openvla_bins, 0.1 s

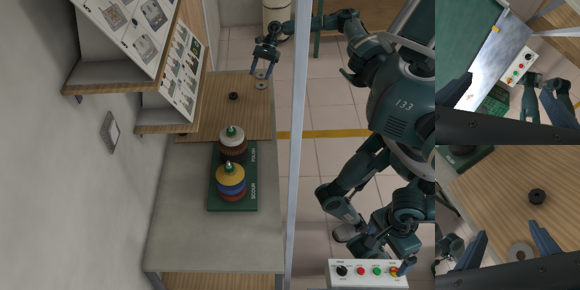R 188 -314 1621, -32 93 17, -81 -36 47, 68. L 423 264 908, 12 67 74, -31 -68 66, 110. Base. Camera 1906, -12 -67 -74

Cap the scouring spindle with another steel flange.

130 129 137 128 127 128 157 128 128 128 128 128 128 255 128 128 128
